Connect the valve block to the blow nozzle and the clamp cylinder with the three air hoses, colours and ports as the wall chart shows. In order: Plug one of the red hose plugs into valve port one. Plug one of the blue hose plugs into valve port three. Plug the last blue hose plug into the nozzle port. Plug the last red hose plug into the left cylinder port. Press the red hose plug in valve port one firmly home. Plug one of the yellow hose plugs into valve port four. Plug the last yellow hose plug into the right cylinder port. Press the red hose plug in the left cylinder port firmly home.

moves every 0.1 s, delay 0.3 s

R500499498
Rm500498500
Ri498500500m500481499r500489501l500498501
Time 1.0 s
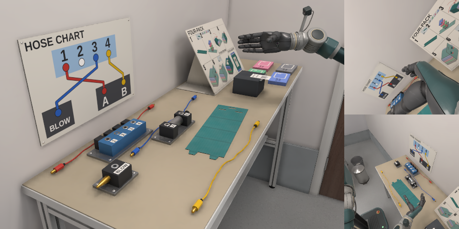C526 R574553516422496438438511578096t515488623i521606624m504606625r487607622l472604602e693585487

R500500499i496500500m500456485r500458494l502476507
Ri495500500m502444462r502436467l506446496
Rm502458456r503448447l507438468
Ri498500500m502481468r502475456l504461454
Rl502488462
Rm500499493
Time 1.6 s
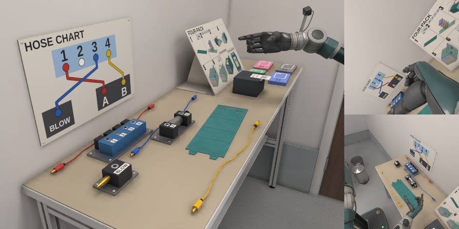C526 R574553516422496438438511578076t515488623i517605624m505553600r488551604l476564606e693585487

Rm500500495r500501495l501500494
R500497498r500500498l500500498
R500492498r500500498e499493499
R500484498r500500498e499485499
R500477498r500500498e499479500
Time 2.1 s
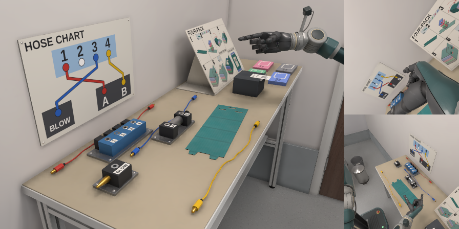C526 R574553516422496438438511578072t515488623i516605624m506544575r490540568l479539560e693585487

R500473498r500501499e500477502
R500474499r500501499e499478502
R500478499e499480500
R500478499e499480500
R500478498e499480499
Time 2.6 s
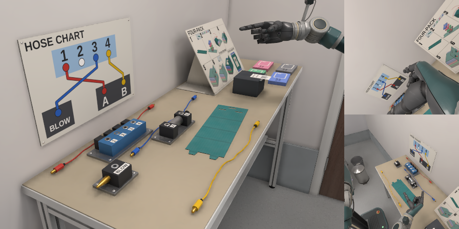C526 R574542516422496438438511578072t515488623i516605624m506544574r490540567l478539560e693577488

R499478498e499480499
R499479498e499480499
R500479499e499480499
R500479499e499480498
R500482498e499482496
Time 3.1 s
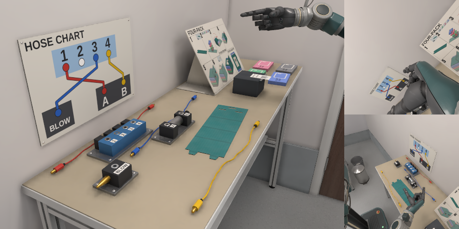C526 R574531516422496438438511578072t515488623i516605624m506544574r490540566l478539560e693565488

R500489498e499488496
hold
hold
hold
hold
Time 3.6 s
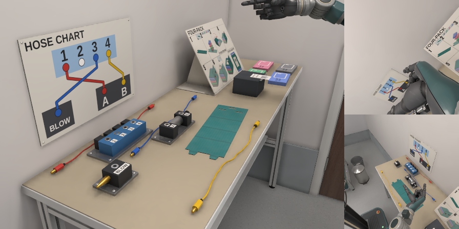C526 R574523516422496438438511578072t515488623i516605624m506544574r490540566l478539560e693555487

hold
B502502504
B508510516
B518521534
B526532551
R492500497 B532539561
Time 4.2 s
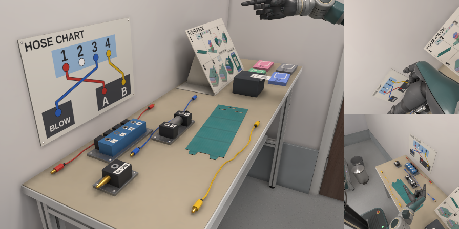C526 R574523516422496438438511578072t515488623i516605624m506544574r490540566l478539560e692555487

B533542564
B530538559
B524531548
B515519531
B506508513
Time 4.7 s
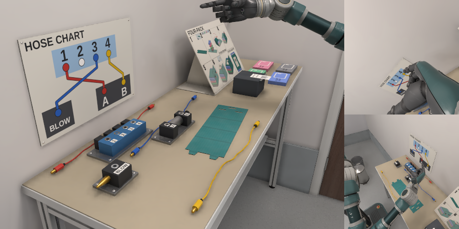C526 R534523496434496425425511565072t515488623i516605624m506544574r490540566l478539560e657555489

hold
hold
hold
hold
hold
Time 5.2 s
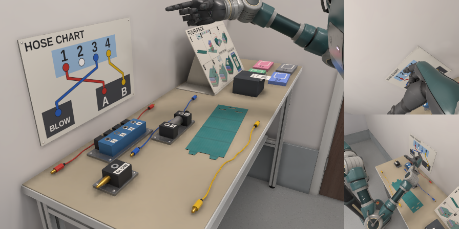C526 R514523481442496419419511558072t515488623i516605624m506544574r490540566l478539560e637556486

hold
hold
hold
hold
R499501497501500500500
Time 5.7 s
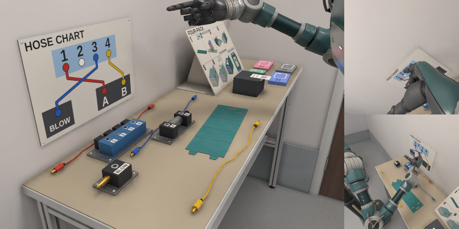C526 R514523482442496419419511558072t515488623i516605624m506544574r490540566l478539560e637555487

R495506495504499499500
R490513493509498498500e491502503
R486520491513497496500e487504504
R482527488517497495500e484504506
R479533486521496494500e481502508
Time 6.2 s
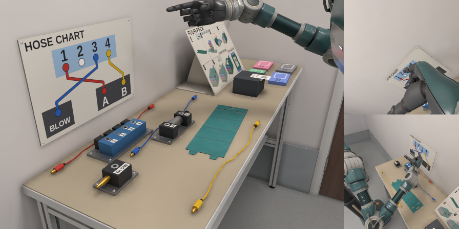C526 R514524481442498419419510558072t515488623i516605624m506544574r490540566l478539560e636555487

R477538486525494494500e478501510
R476543487529493493500e476499511
R477547489533492492500e475497512
R479548493536491491500e474495512
R482548498538490491500e474493512
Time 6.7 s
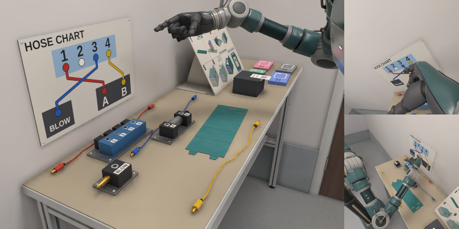C526 R504541476449529419415498553072t515488623i516605624m506544574r490540566l478539560e627556491

R484547504539490491500e475491512
R487544510540490491500e476489512
R491539517541489491500e478487512
R494533523540489491500e480486512
R496526527538490491500e482486510
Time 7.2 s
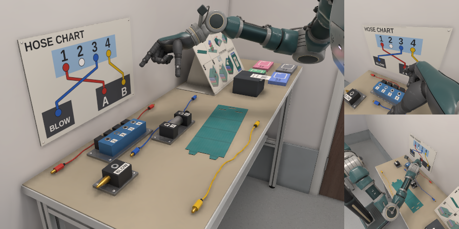C526 R494568475469580449406482530072t515488623i516605624m506544574r490540566l478539560e613554496

R497519529535491491500e484486509
R498513529532492492500e486487508
R499508527528494493500e489488507
R500504524523495494500e492490505
R501501518518496496500e495493503
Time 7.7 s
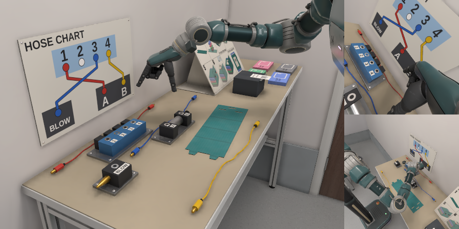C526 R490586490487599510401487500072t515488623i516605624m506544574r490540566l478539560e602547502

R501500512513497497500e497495502
R501499506507499498500e498497502
hold
hold
hold
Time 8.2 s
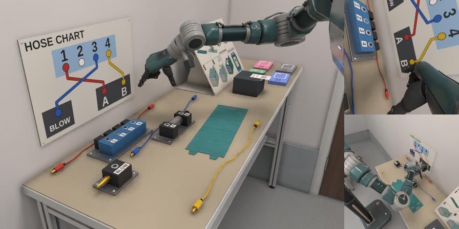C526 R490588503493589546401498488072t515488623i516605624m506544574r490540566l478539560e598542504

hold
hold
hold
R501499497
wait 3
R500500499501500500500t500504501i500497501
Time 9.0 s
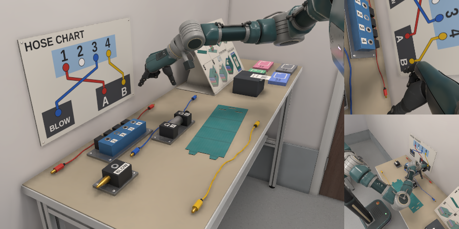C526 R490588504493588547401499488072t515488623i516605624m506544574r490540566l478539560e597542504

R499501500t500509501i499491501
R498502501502500500500t500511501i500489501
R498503501t500513500i500488500
R498503500502500500500t500512500i500487500
R498503501t500513500i500487500
R498504501502500501500t500514500i500487500
R498505502503500501500t500513500i500487500
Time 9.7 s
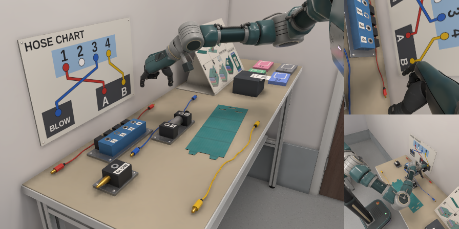C526 R489589505493587549401499488054t515500624i515593625m506544574r490540566l478539560e597543504

R498509502503500500500t500511500i500488500
R497512502504500500500t500509500i500496500
R497514502504500500500t500506500i500496500
R497514502504500500500t500502500i500497500
R497513503504501500500t500502499i500496499
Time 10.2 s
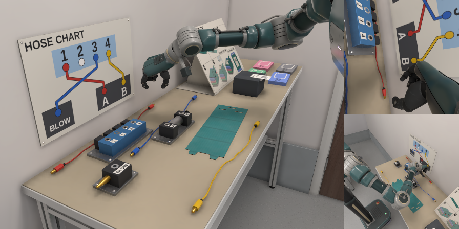C526 R488592506493585552401499488025t515519624i515573625m506544574r490540566l478539560e595545503

R497513503504501501500t501517495i502482495m500500498r500500498l501500498
R498513503504500501500t500503499i500497499m501500500r500499500l501500500
R498512502504500500500t501514497i501487497m500500498r500500498l500500498
R498512503503500500500t499492503i498509503m500500501r500500501l500500501
R498511503503500500500
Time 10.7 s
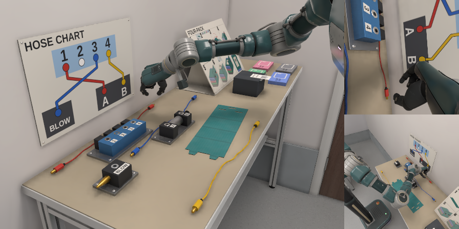C526 R486599508493581558401500489012t515528623i516566624m506544574r490540566l479539559e593550500

R499511503503500500500t499490502m500500502
R499509503503500500500
R500508504i500501500
R500507503502500501500
R499507503
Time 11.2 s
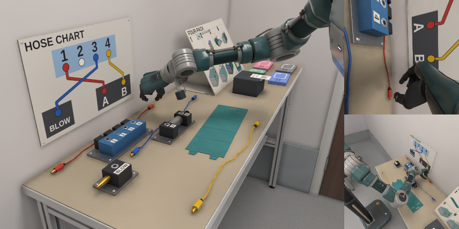C526 R484605511493578563401500489013t515527624i515567625m506544574r490540566l479539559e592553497

R499506502502500500500
R500503501
hold
hold
R501499499
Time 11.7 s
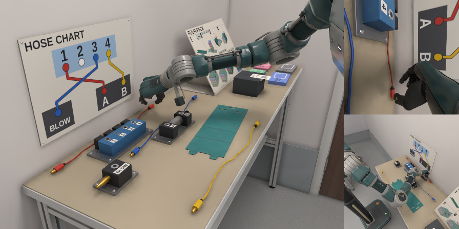C526 R483610513493576565401500489015t515525624i515568625m506544575r490540566l479539560e591555496

R501500500
R504506504500497500500
R506513508500494500500
R505518509500495500500
R502518506
R500511502
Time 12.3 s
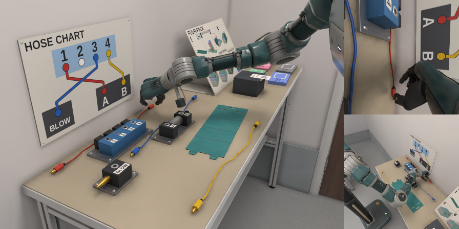C526 R484612515491575565401500486015t515525624i515568625m506544575r490540566l479539560e592555496

hold
hold
hold
hold
hold
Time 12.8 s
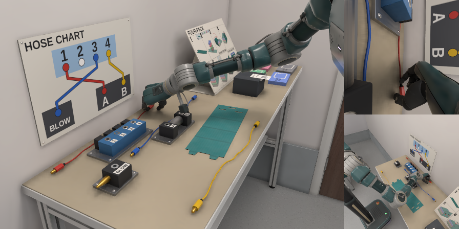C526 R485618517489575565401500483015t515525624i515568625m506544575r490540566l479539560e592556495

R500499500
Ri500501500
hold
hold
hold
R501500499
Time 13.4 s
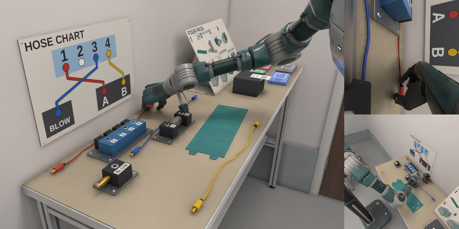C526 R484618518489575565401500483015t515525624i515568625m506544575r490540566l479539560e592556495

R501501499
R501501499
hold
R501501499i500499500
hold
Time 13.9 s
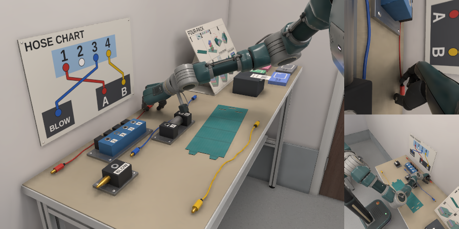C526 R484618518489575565401500483016t515525624i515569625m506544575r490540566l479539560e592556495

R502501498500501500500
R506500495500505500500
R510499491500510500500
R512498488500513500500t501500501
R511498488500514500500t501500500
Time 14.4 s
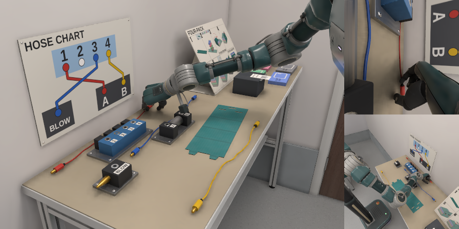C526 R485618517489575565401500484016t514525624i515569625m506544575r490540566l479539560e592556495

R510499490500514500500
R508500491501513500500
R503502495501509499500
R499503499
R498503501i500501500
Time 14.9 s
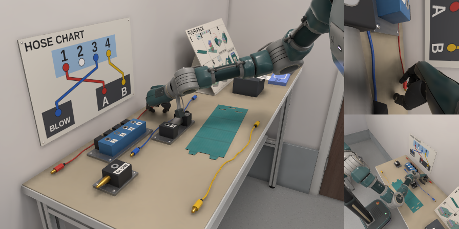C526 R491618513504576565400499507015t515525624i515568625m506544575r490540566l479539560e593561491

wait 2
Ri500503501
R500501500500499500500i500504501
R498493499500495500500t502502500e503491508
R494484498500490500500i500505501
R491478498500487500500t501501500i500502500
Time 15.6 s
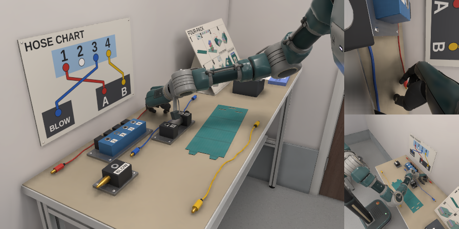C526 R491618512509575565401500513016t514524624i515566625m506543574r490540566l479539560e591564488

R490479497500486500500t499500500i500499500
R489484501500488500500
R489491504500490500500
R493497503
hold
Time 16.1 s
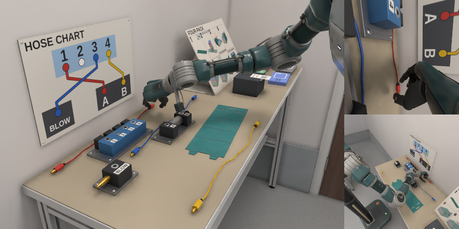C526 R487611512498575566400500496016t516526624i515570626m506543575r490540566l479539560e592558494

hold
hold
hold
R501510509500499500500
R502520519
